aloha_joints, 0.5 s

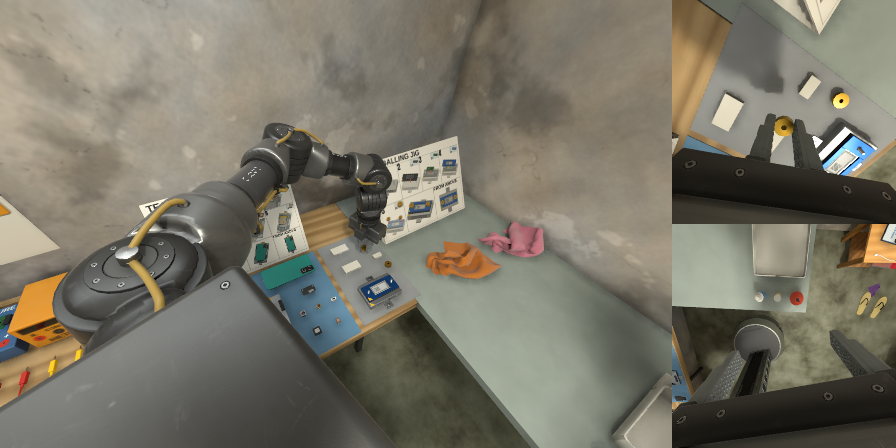R joints -23 145 26 110 -60 42 145, 459 -386 447, 0 0 -100, 0 -100 0, 110. L joints 81 41 -107 75 -67 -1 128, 564 393 66, 1 1 -100, 7 -100 -1, 22. Torso joints 815. Base. Head 46 44. Camera 106 59 713, 50 52 -70, 72 -70 0
[1.420, 0.720, -1.861, 1.303, -1.162, -0.021, 2.236, 0.20, -0.407, 2.528, 0.452, 1.912, -1.053, 0.729, 2.539, 1.00, 0.815, 0.000, 0.000, 0.000, 0.801, 0.769]

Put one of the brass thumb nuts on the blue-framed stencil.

[1.375, 0.725, -1.818, 1.766, -1.225, -0.220, 2.669, 0.13, -0.409, 2.527, 0.452, 1.912, -1.052, 0.727, 2.539, 1.00, 0.815, 0.000, 0.000, 0.000, 0.801, 0.769]
